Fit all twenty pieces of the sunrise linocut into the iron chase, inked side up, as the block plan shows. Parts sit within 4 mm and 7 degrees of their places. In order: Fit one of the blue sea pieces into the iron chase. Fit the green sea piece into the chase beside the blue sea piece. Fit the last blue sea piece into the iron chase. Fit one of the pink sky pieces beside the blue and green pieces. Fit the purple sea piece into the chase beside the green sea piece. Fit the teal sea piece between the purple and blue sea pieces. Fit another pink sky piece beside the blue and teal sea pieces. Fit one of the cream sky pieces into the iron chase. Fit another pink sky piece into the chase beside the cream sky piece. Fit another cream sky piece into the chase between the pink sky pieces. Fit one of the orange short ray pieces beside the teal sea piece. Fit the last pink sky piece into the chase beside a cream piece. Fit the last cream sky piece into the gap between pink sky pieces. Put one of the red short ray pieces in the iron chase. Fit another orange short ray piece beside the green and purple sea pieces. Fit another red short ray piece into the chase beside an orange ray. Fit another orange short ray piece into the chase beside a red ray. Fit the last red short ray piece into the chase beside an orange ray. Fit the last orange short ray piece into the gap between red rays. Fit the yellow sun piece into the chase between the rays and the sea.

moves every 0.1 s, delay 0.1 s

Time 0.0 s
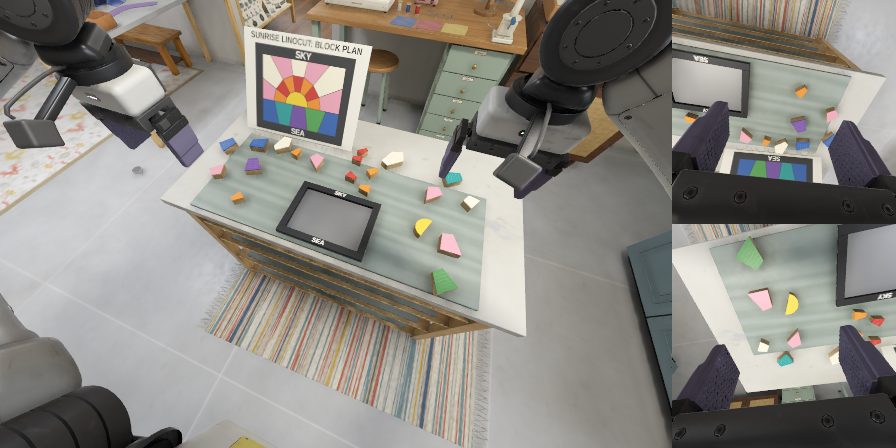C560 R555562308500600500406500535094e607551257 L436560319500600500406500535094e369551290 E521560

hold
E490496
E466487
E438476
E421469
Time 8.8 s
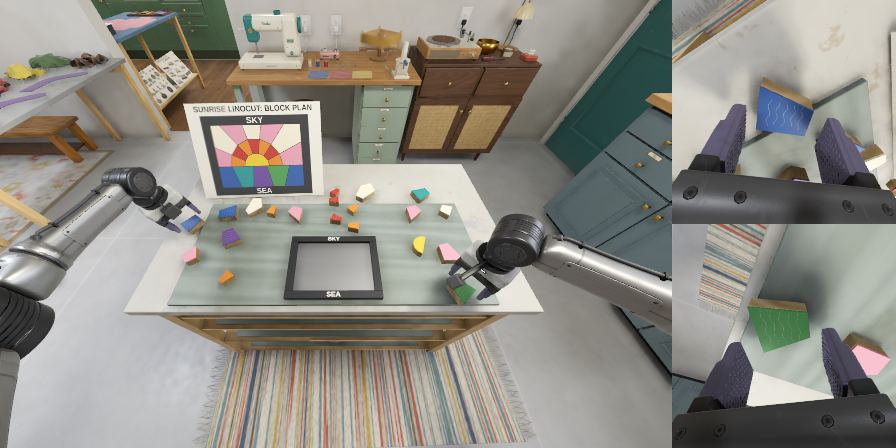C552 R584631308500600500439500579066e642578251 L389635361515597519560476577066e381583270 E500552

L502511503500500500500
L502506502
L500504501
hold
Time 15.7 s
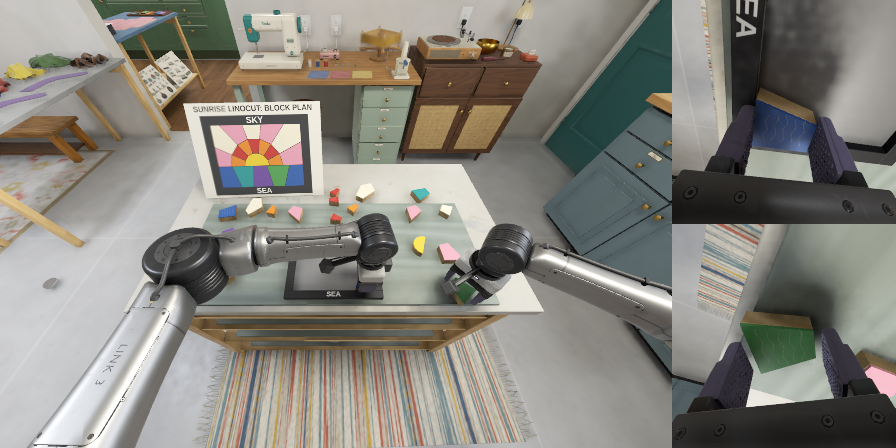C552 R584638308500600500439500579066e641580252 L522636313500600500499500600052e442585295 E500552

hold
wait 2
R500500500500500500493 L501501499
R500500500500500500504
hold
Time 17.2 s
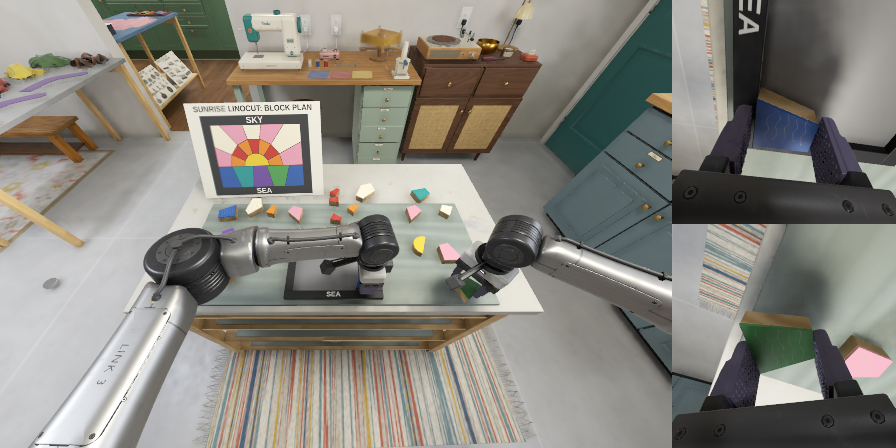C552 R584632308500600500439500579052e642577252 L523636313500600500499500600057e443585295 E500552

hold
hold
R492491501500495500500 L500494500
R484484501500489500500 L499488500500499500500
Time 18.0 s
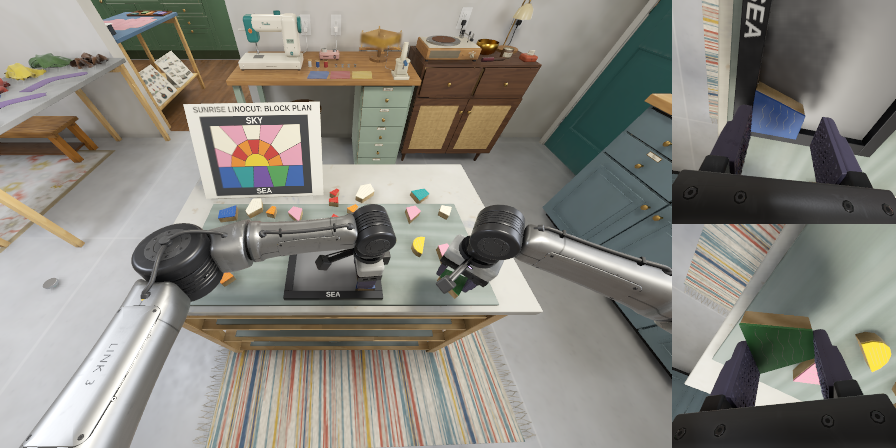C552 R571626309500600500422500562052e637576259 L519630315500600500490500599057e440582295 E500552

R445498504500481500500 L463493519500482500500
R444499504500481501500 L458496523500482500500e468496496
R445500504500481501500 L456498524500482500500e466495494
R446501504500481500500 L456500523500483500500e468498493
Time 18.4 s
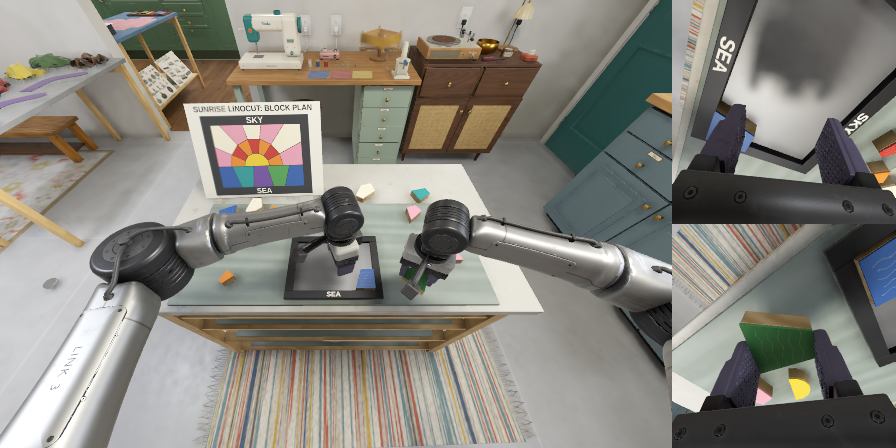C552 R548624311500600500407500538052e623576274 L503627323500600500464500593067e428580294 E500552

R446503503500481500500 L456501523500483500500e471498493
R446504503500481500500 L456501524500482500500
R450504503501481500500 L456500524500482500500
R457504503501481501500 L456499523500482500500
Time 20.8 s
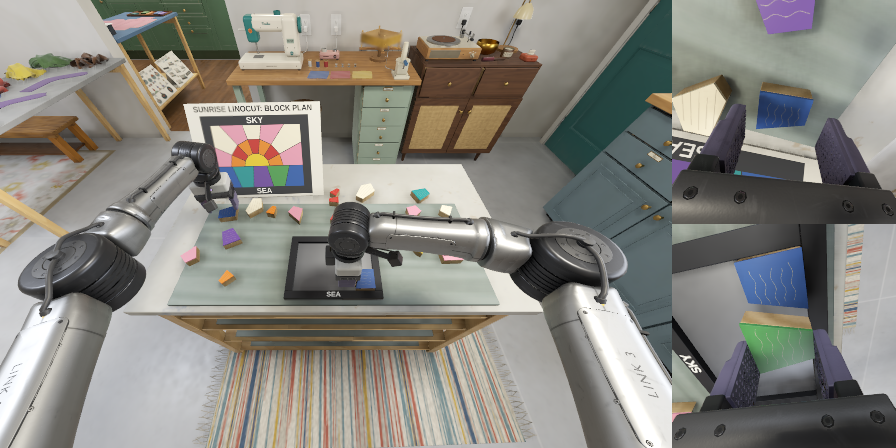C552 R509629313500600500500500400052e588577293 L415631370500600500402500482067e409580289 E500552

R500503500 L500503500
R500506500 L500508500
R500508500 L500512499
R500509500 L500513499
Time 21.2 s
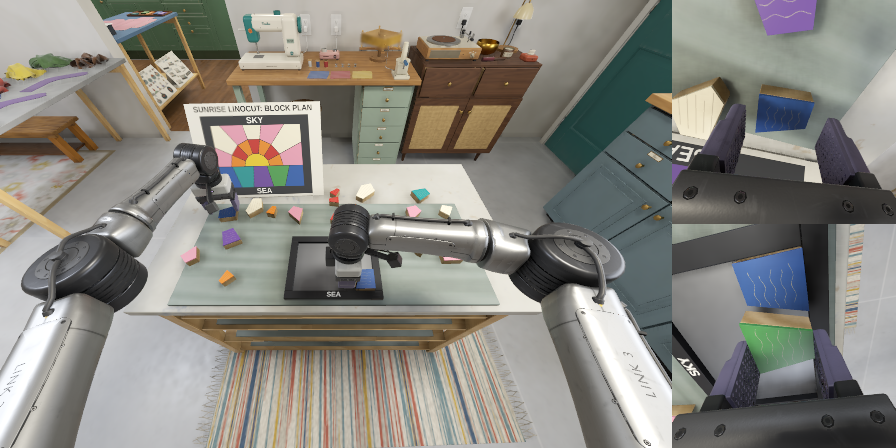C552 R509631313500600500500500400052e588578293 L415633370500600500402500482067e409581289 E500552

R500511500 L500512499
R501512500 L501510500
R501510499 L500507500500500499500
R501508498 L500504500500500499480
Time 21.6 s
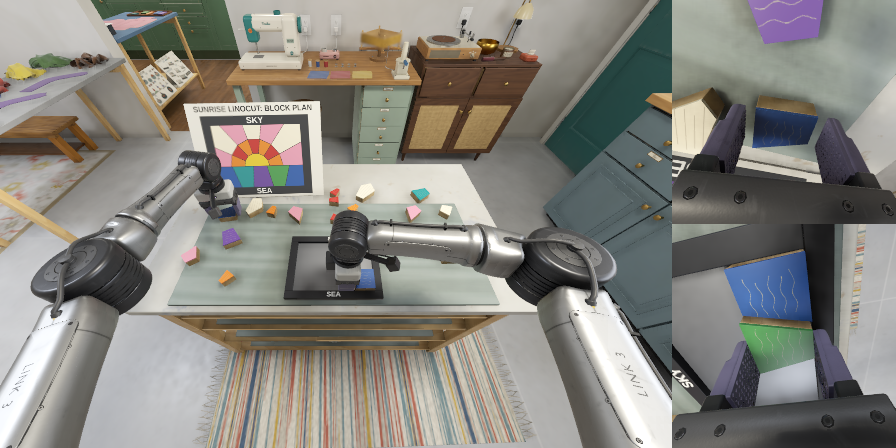C552 R509635313500600500500500400052e588581292 L415638370500600500402500482067e410584289 E500552

R501505498 L500502500500500500500
R501502499
R501500499 L500500500
Re501497500
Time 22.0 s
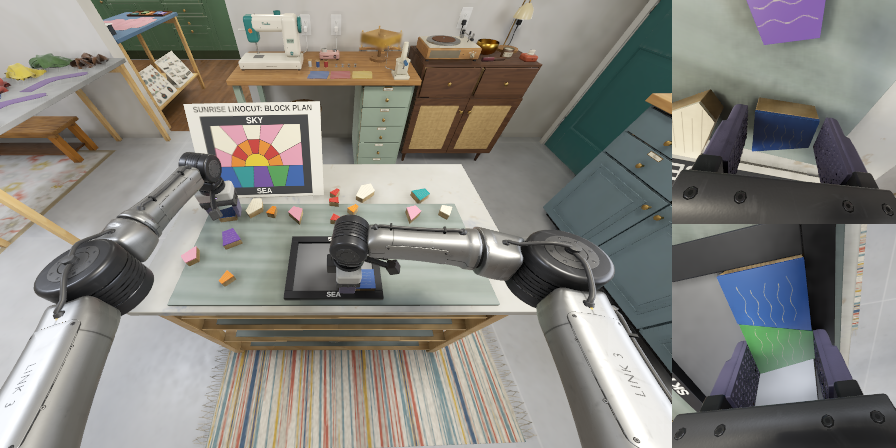C552 R510637313500600500500500400052e588582292 L415638370500600500402500482059e410584289 E500552

hold
hold
hold
L500500500500500500493
L500500500500500500504
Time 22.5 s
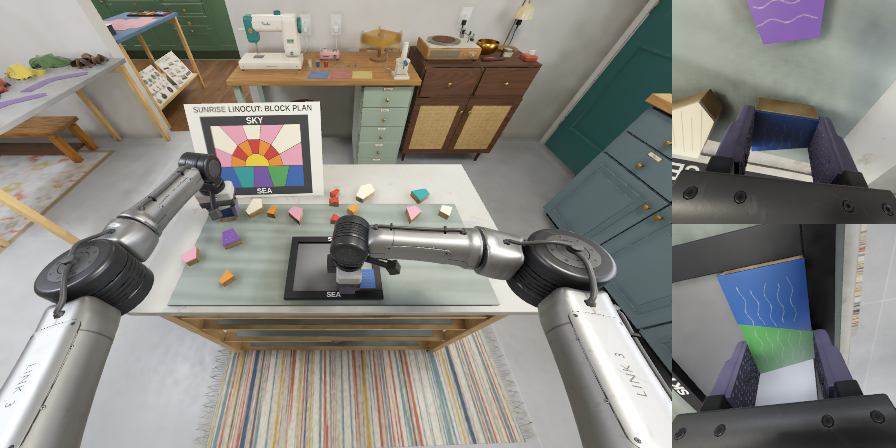C552 R510637313500600500500500400052e588581292 L415639370500600500402500482052e410584289 E500552

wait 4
L501500499
hold
hold
hold
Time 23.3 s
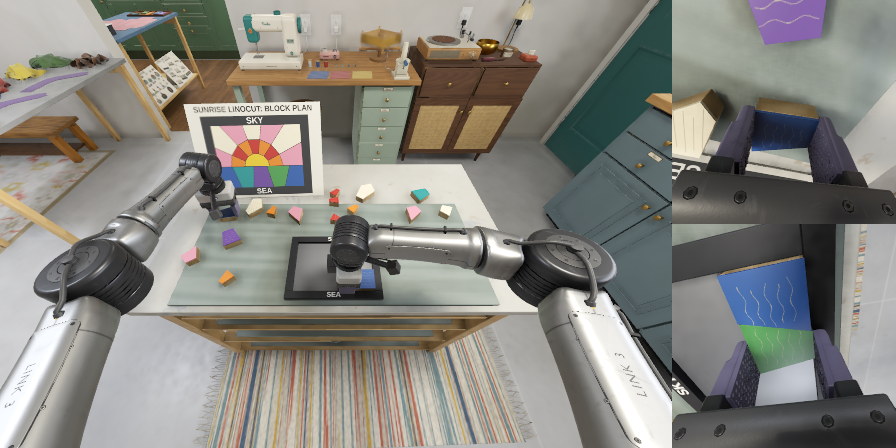C552 R510637313500600500500500400052e588581292 L416638370500600500402500482052e410584289 E500552

R500500499500500500514 L500497499
R500500499500500500505 L500492499
L500487500
L500485500e498488502
L500487501e498491499
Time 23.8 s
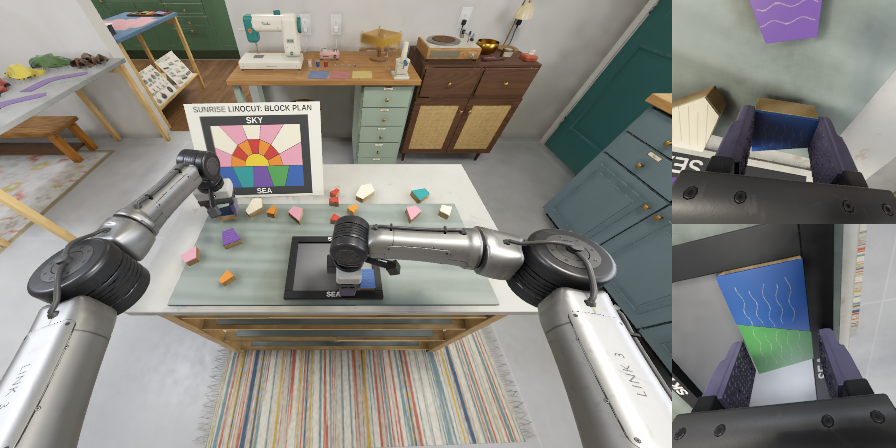C552 R510637312500600500500500400065e588581292 L415636370500600500402500482052e409583288 E500552

L500491501e499496499
Le500499499
hold
L500500500
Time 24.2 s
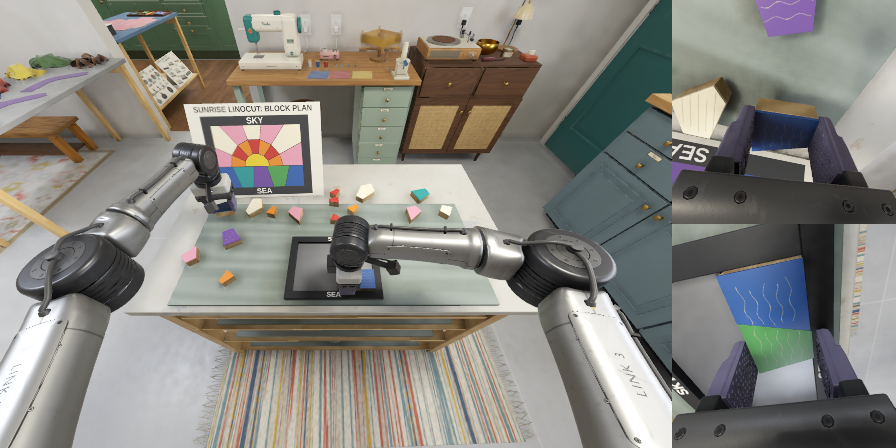C552 R510637312500600500500500400057e588581292 L415632370500600500402500482052e408580289 E500552

hold
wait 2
R500495500 L504492496500505500500
R501488500 L509484492500510500500
R506483502 L513483488500515500500
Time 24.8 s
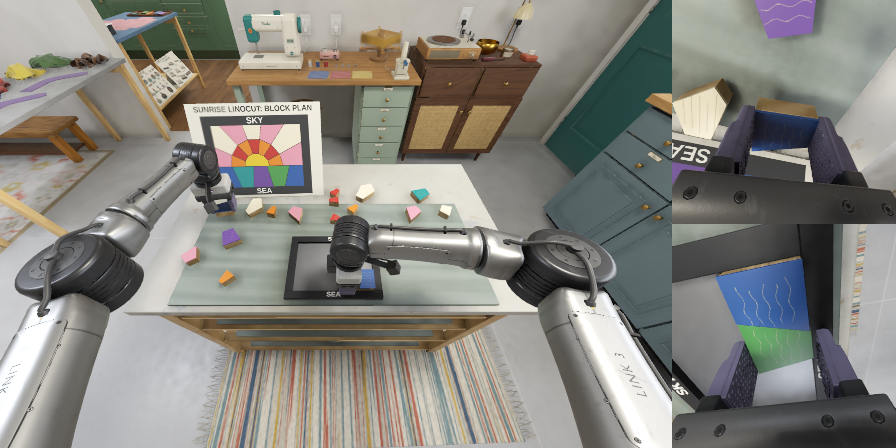C552 R510636312500600500500500400057e588581292 L416631369500600500401500485052e407580288 E500552

R513483504500500500513 L518487484500518500500
R523486506 L524493479499519500500
R532489509 L529496475499519499500e483497491
R540493511500499500500 L530499474499519499500e486499492
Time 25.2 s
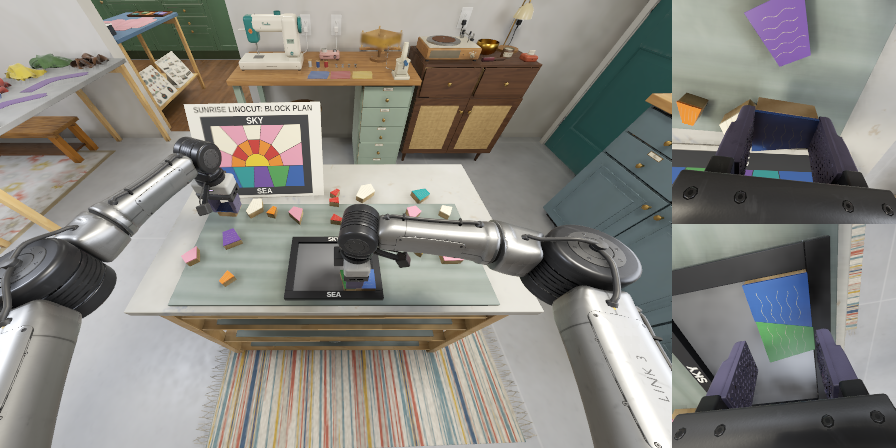C552 R515630314500600500500500400057e593577291 L424625363499600500400499510052e400578284 E500552

R545496513 L529500474500520500500e488499493
R547498514 L529501474500520500500
R547500514 L530501474499519500500
R547500513e529497482 L529500475499519500500
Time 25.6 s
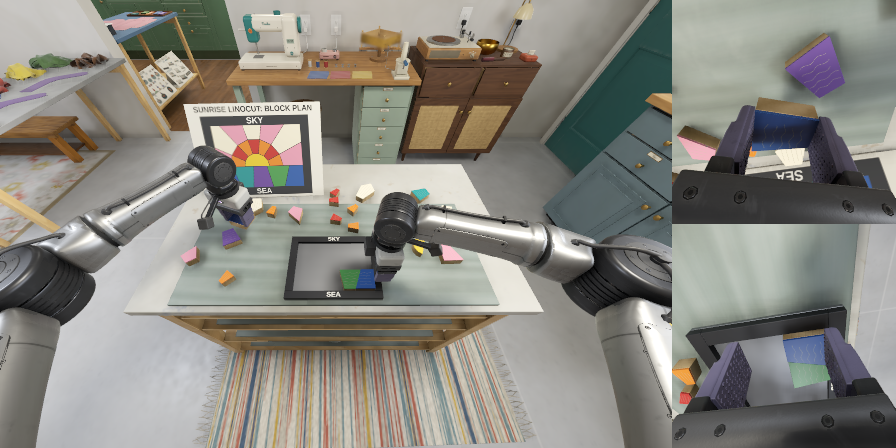C552 R533627319500600500501500400070e607576285 L436624352500600501407499538052e394577281 E500552

R547500513e527495482 L529500475499519499500
R547500514500499499500e525496482 L529500475500519499500
R548501514e523499482 L530501474500520500500
R548501514e521500482 L530500474499520500500
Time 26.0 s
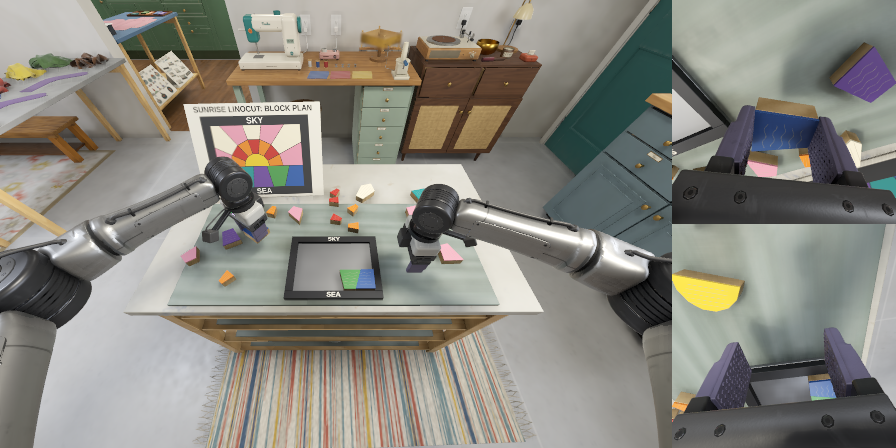C552 R553628325500600500502500400070e619575277 L449624341500600500422500562052e393578280 E500552

R547503513e519502483 L530500475499519500500
R542504512e516500485 L529500475500519500500
R537505510 L528501474500519500500
R529503509501499500500 L529501474500519500500
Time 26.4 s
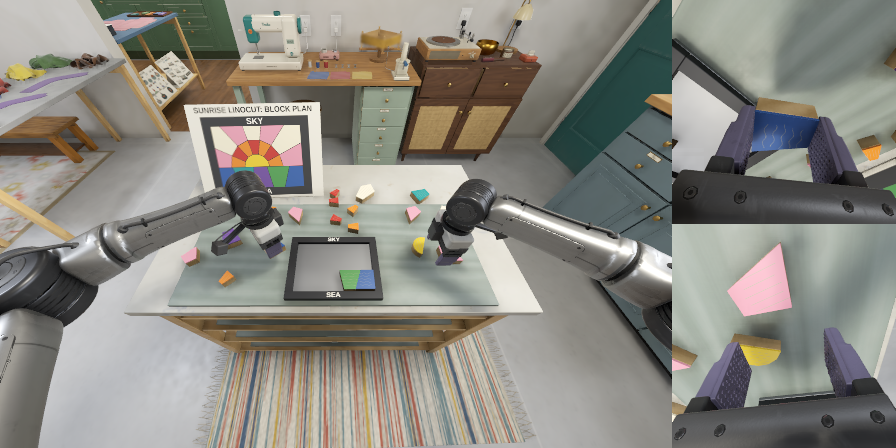C552 R573629331500600500502500400070e627576270 L461625330500600500443500582052e395579282 E500552

R522504507 L529504476499519500500
R515504505 L526505478499519500500
R509504503 L523505480500519500500
R504503501 L518505484500519500500
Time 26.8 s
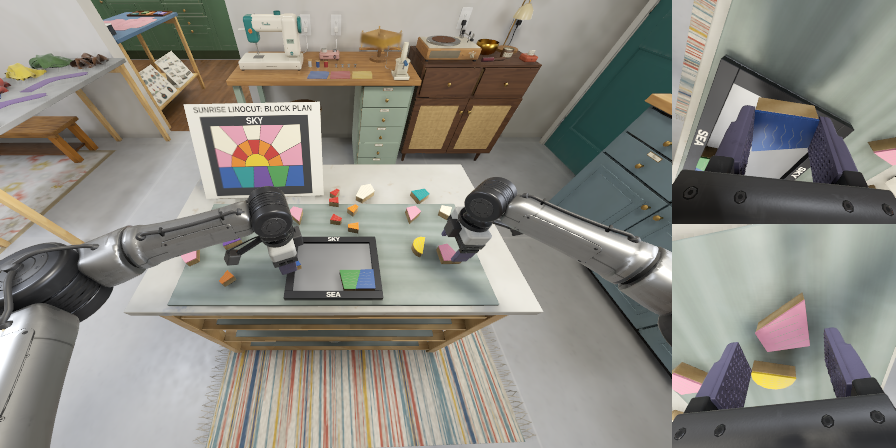C552 R583630334500600501503501400070e630576267 L473626319500600500468500595052e399580284 E500552

L513505488500519500500
L509505492500516500500
L506504495500512500500
hold
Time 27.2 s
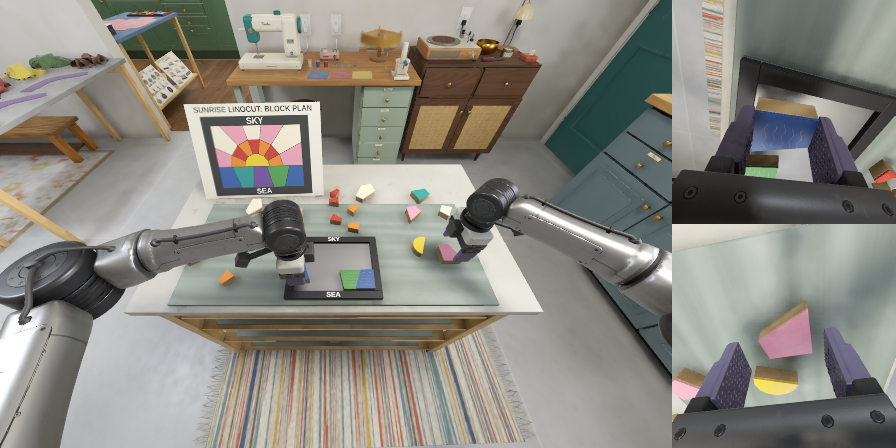C552 R584631334500600501503501400070e630576267 L480628314500600500494500600052e403581286 E500552

L501501499499502500500
hold
L500500500
hold
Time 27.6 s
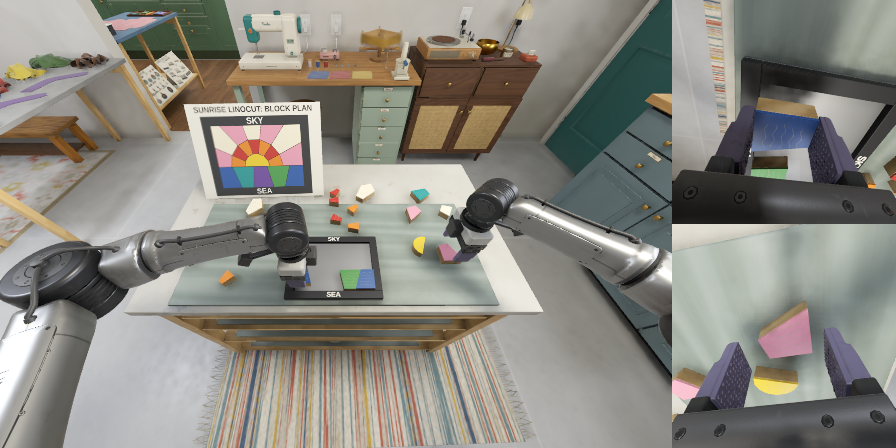C552 R584631334500600501503501400070e630576267 L480629313500600500500500600052e403582286 E500552

R499504500 L500503500
R499508501 L500507500e500501500
R499511500 L500509500e500502500
R499512500 L500509501501500500500e498503499
R500511500 L500511500e499505499
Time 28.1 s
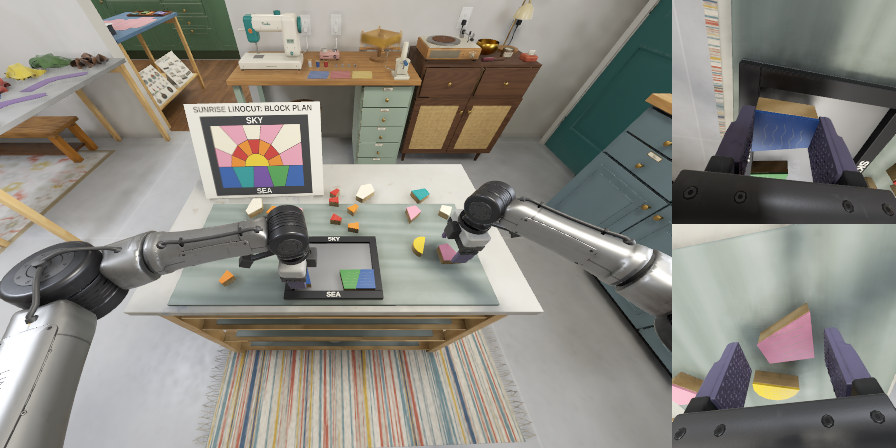C552 R584634334500600501503501400070e630578267 L480631313500600500500500600052e403582286 E500552

R500510500 L500512499
R500508500 L499510499
R500504500499500500480 L498507499
L498505499
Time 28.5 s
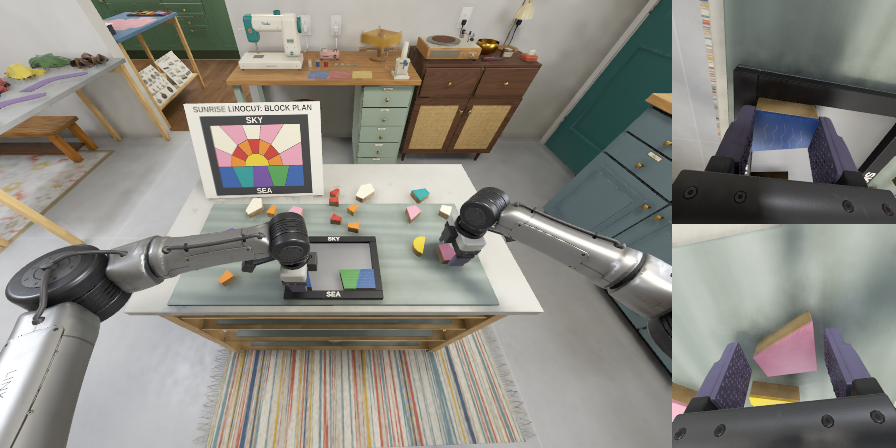C552 R584638334500600500503500400070e629579267 L480636313500600500500500600052e403584286 E500552

R500500500 L498503499
L499501499
hold
hold
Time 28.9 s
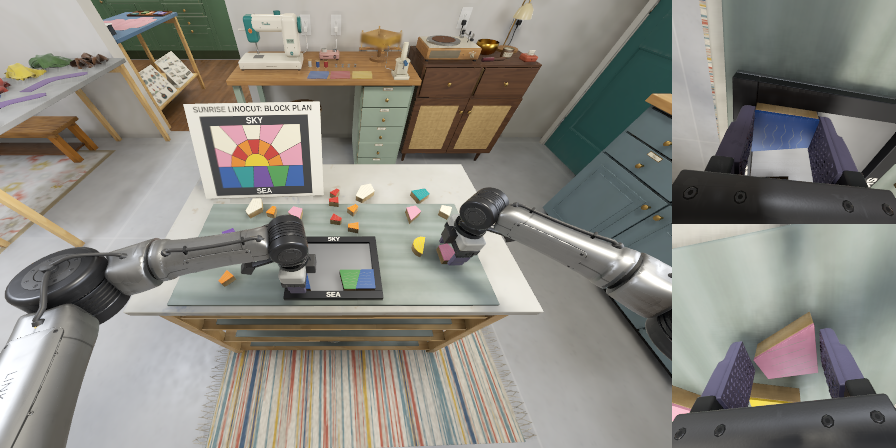C552 R584638334500600500503500400058e629579268 L480637313500600500500500600052e402585285 E500552

hold
hold
R500500500500500500494
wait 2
R499497500 L500501499500501500514
R499492500 L500501499500500500505
R500487499
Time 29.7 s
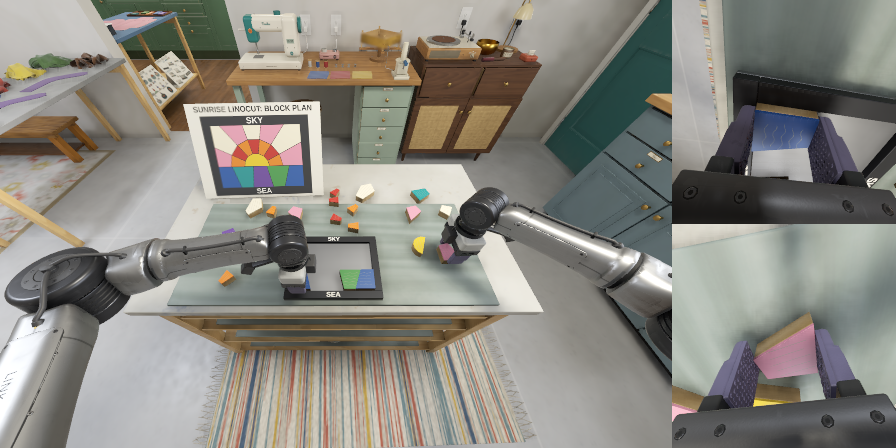C552 R584638334500600500503500400054e629579268 L480637313500600500500500600052e402585285 E500552

R501486499
R500489499
R500492500
hold
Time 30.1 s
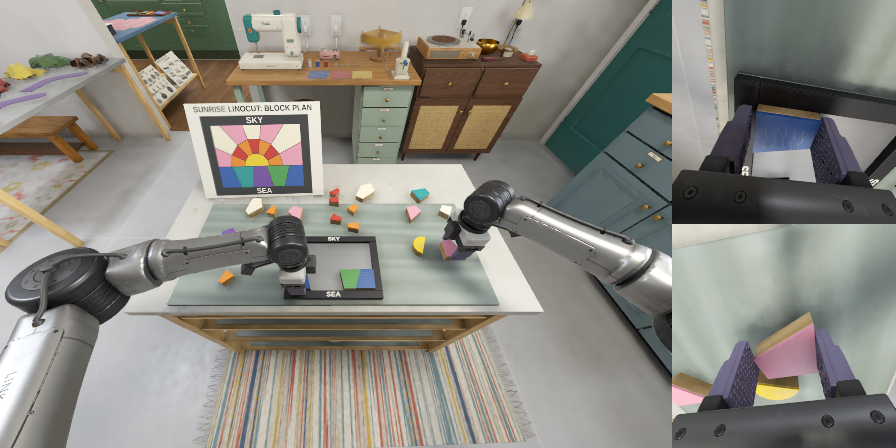C552 R584633334500600500503500400054e630577267 L480637312500600500500500600057e402585285 E500552

hold
R500500500
hold
R499498500500499500500 L500499500
R494492499501495500500e498493503 L500494500
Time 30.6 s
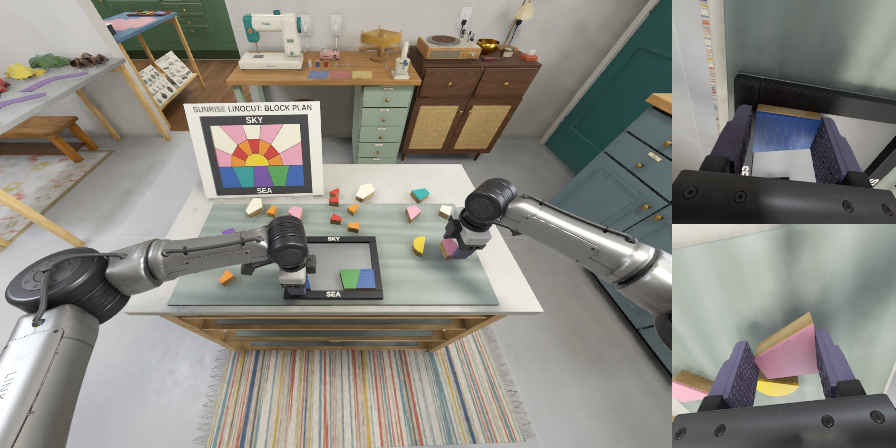C552 R584632334500600500503500400054e630577267 L480637312500600500500500600057e402585285 E500552

R487486499501490500500 L499488501
R477485498500485500500 L494484504500498500500
R469488497499482500500 L487484508500496500510
R460493495500481501500 L479486512500494500500
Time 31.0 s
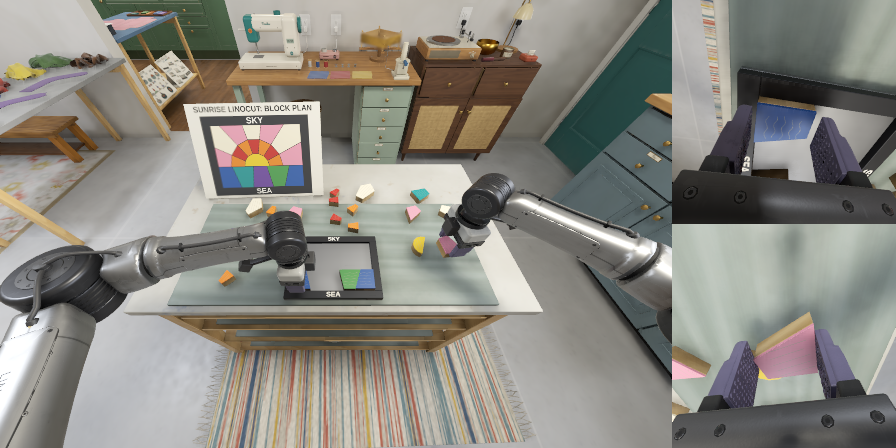C552 R579627334500600500516500401054e628574269 L479633313500600500499500600057e402583285 E500552

R455497495500481501500 L473489516500493500500
R453499494500481500500e478497519 L466494520500492500500
R453499495500481500500 L460497524500492500500
R453499495500481500500 L458499525500492500500
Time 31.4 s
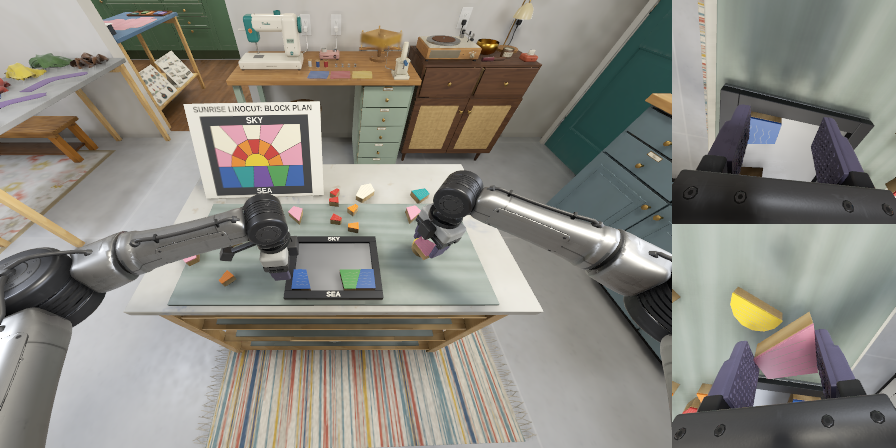C552 R561625331500600500543500410054e620574276 L468628320500600500489500599063e395580282 E500552

R453500495500481500500 L458500525500492500500e485495490
R453502495500481500500 L458500525500492500500
R454503495500481500500 L458500525500492500500
R458504495500481500500 L459502525500492501500
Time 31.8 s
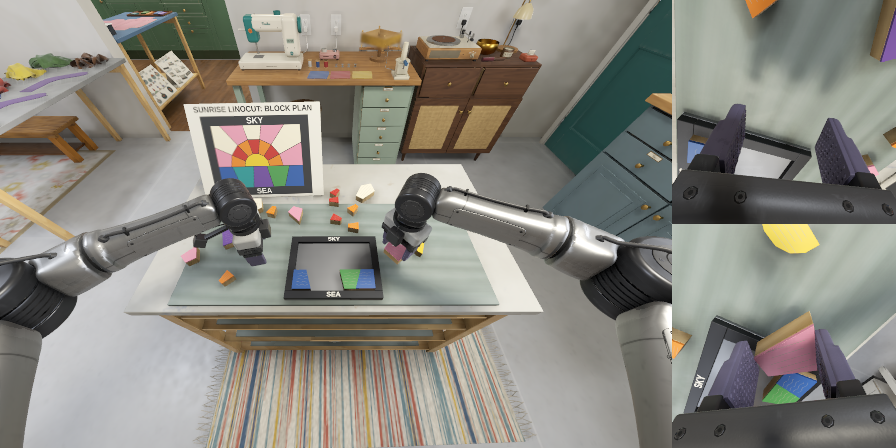C552 R541625329500600500567500426054e608574284 L450628330501600500477500597067e388579277 E500552

R463504495500481501500 L459503525500492501500
R471505497500481501500 L463503523501492500500
R478504498500481500500e483499507 L468503520501492500500
R486504498500481500500 L474504516500492500500
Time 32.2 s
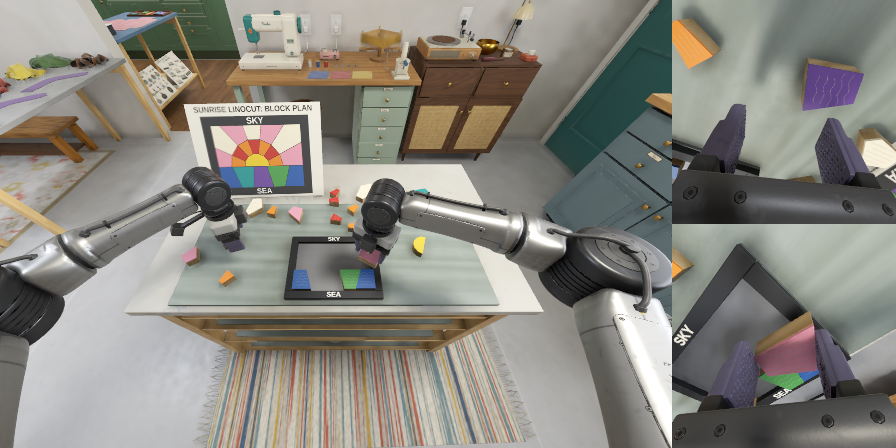C552 R525627327500600500585500448054e597576290 L433629341500600500466500594067e385579274 E500552

R492503499500480500500 L481504512500492500500e500498500
R497503499500476500500 L488504508501494500500
R499501500500474500500 L492503505501495501500
R500500500500479500500
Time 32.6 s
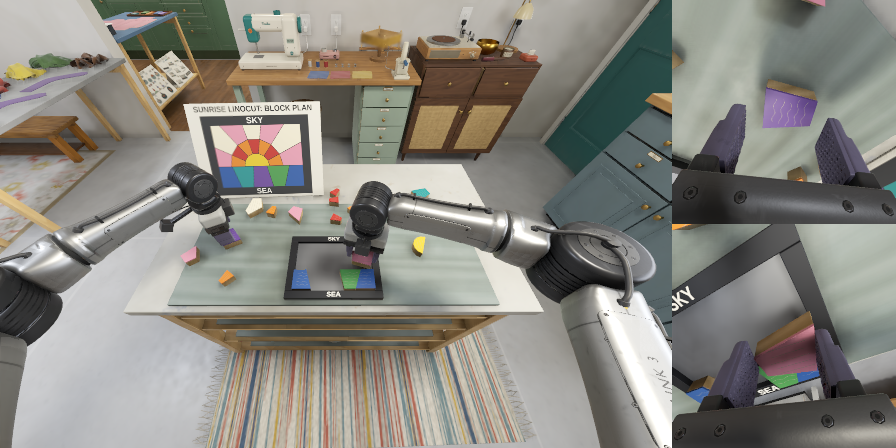C552 R520628327500600500597500477054e593575291 L424630346501600500456500590067e385579274 E500552

R500500500500486500500
R500500500501493500500
L500500500
R500499500500500500500
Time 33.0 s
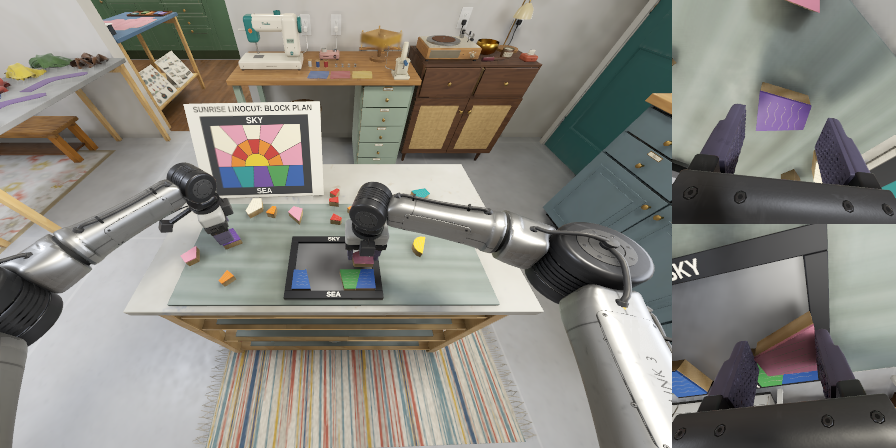C552 R520629327500600500600500500054e593576291 L423631347500600500454500589067e385579274 E500552

hold
R500500500499500500500
R500501500497499500500 L500504500
R500501500495499500500 L500508499
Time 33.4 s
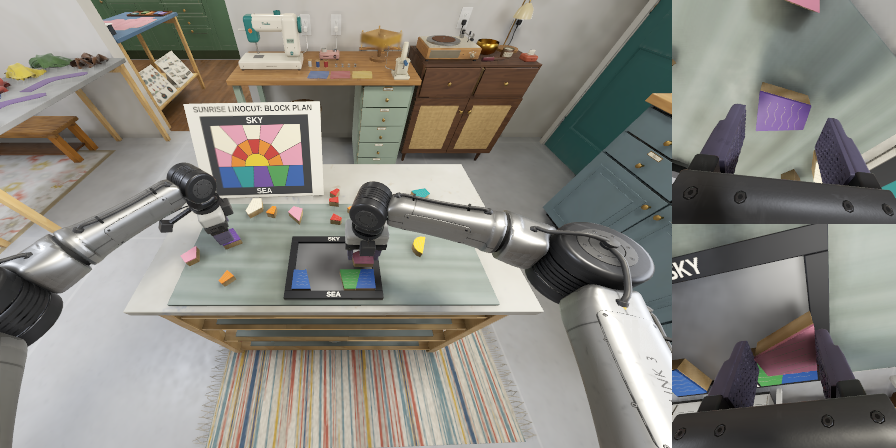C552 R520629327500600499600500500054e593576291 L423631347500600500454500589067e385579274 E500552

R500502500496499500500 L500511499
R500504501498500500500 L500512500
R500506500 L500512500499500499500
R500509500 L500510500
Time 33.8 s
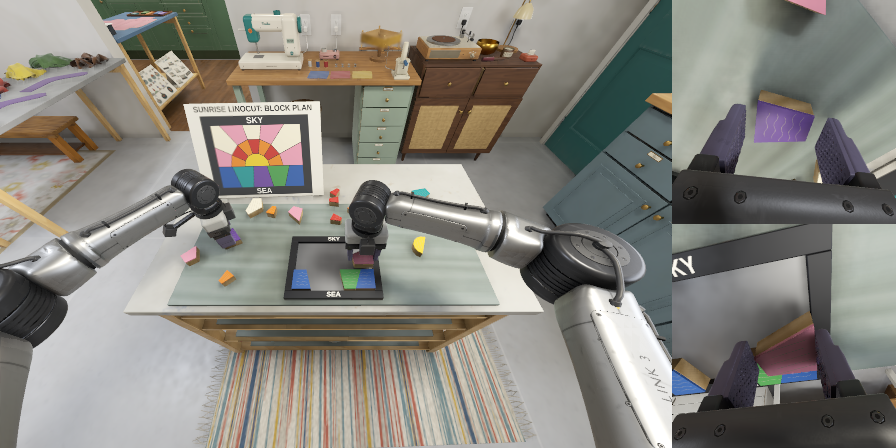C552 R520630327500600494600500501054e592577291 L423636347500600500454500589067e385581274 E500552

R500511500 L500507500500500500500
R500512500 L500504500500500500480
R501510499 L500502500500500500500
R502508499
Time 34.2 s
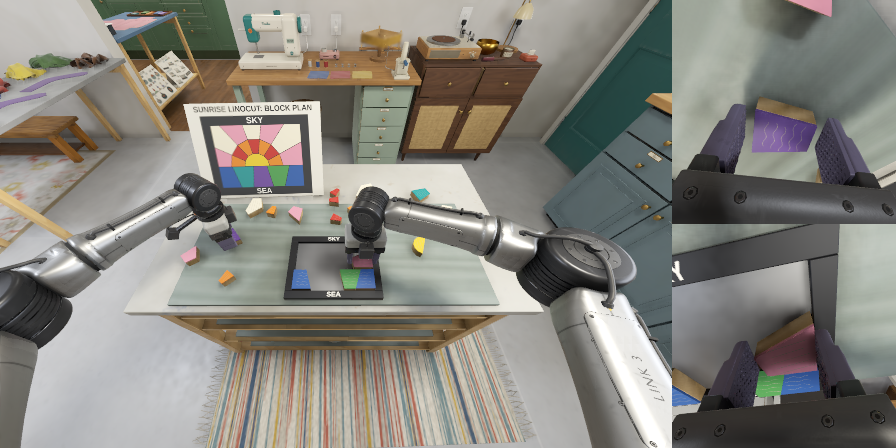C552 R520634327500600494600500501054e592579291 L423638347501600500454501589067e385583274 E500552

R502505498
R502503498
hold
hold
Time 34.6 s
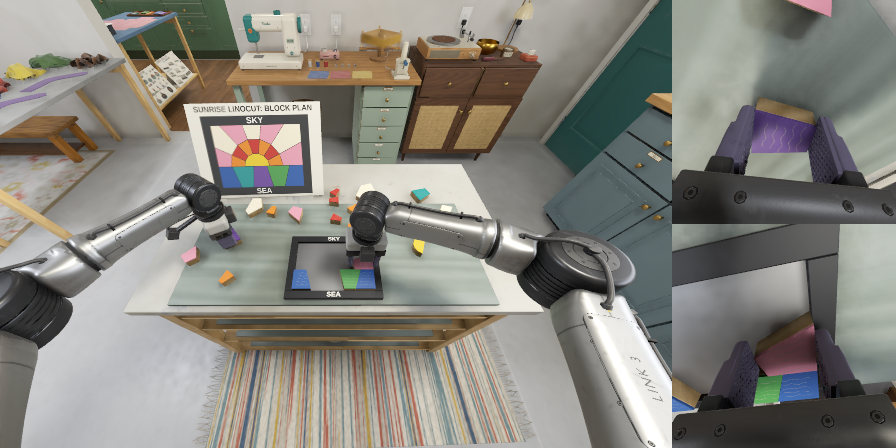C552 R521636326500600495600500501054e593581291 L423638347500600500454500589052e385583274 E500552

R500500499500500500514 L501496499500500500493
R500500499500500500506 L501492499500500500504
L500487500
L499486500
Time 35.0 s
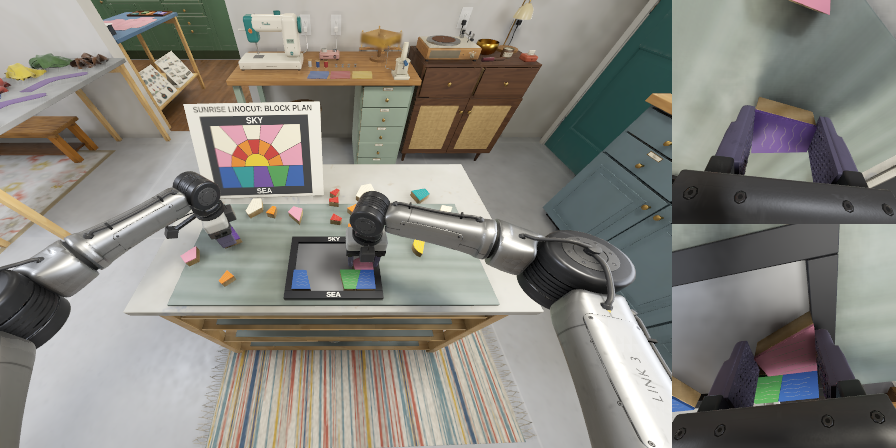C552 R521636326500600495600500501058e593581291 L423636346500600500454500589052e385582274 E500552

L499488500
L500491500
hold
hold
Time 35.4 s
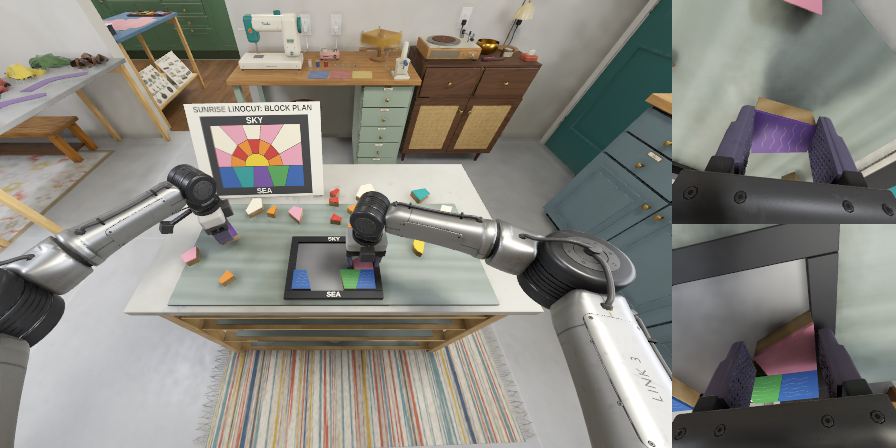C552 R521636326500600495600500501060e593581291 L423632346500600500454500589052e385580274 E500552

hold
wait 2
R500494501 L506492498500502500500
R501488501e502490500 L514484494500504500500
R506484503501501500500 L524483490500506500500
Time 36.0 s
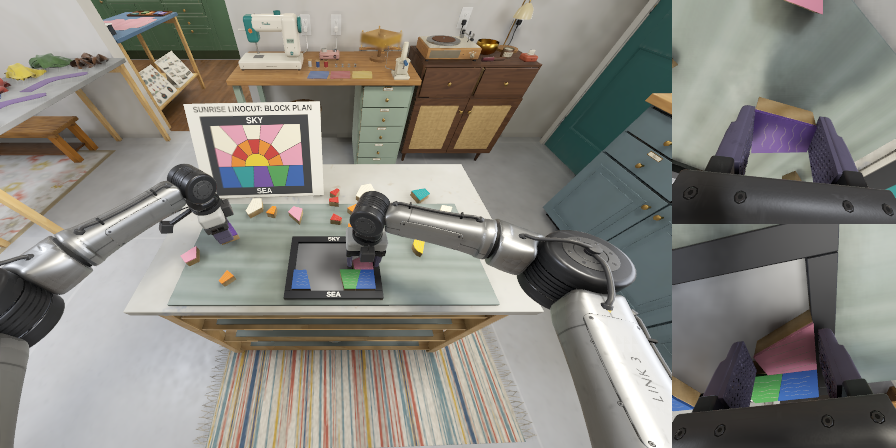C552 R521635326500600495600500501060e593580291 L423631346500600500455500589052e385580274 E500552

R512483506501503500500 L532487487500506500500
R520486510501504500500 L540492483500507500500e507495506
R526490513502505499500 L546496480500507500500e510496508
R525495513503505499500 L549499479500507500500e513497510
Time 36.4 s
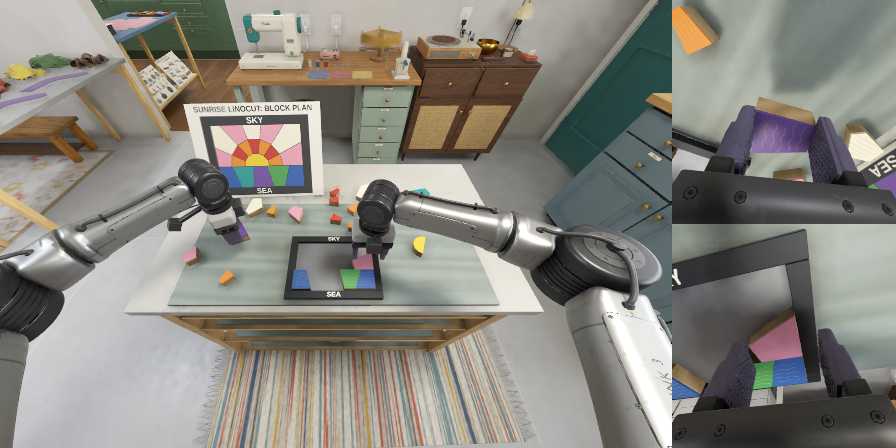C552 R525629329499600496600500497060e596576290 L436625341500600500463500593052e386577276 E500552

R520498510502505500500 L549499479499507500500
R513500507502504500500 L548499478499507500500
R508501505502503500500 L548500478500507499500
L548501479500507499500
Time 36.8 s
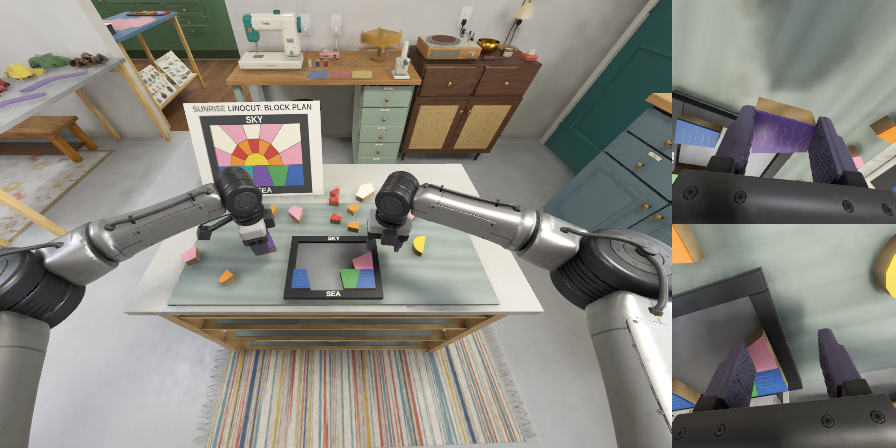C552 R534627333500600499600500490060e602575288 L457624331500600500473500596052e393577281 E500552

L549500479500507500500
L549501479500507500500
L548504480500507500500e530500514
R500500500 L543505481500507500500
